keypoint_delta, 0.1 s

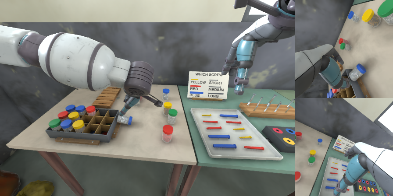R 269 150 341, 0 100 0, 32 0 95, 119, tips 21 -14 152, 30 130 154, 6 130 155. L -107 350 450, -53 85 5, -14 -3 -99, 41, tips 22 -16 153, 21 -100 155, 9 -54 93. Camera 455, 0 55 84, 100 0 0

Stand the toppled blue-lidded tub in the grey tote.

R500500500499499500499499500t500500500 L526506498492492495484490496t500500500i500501500m499500499
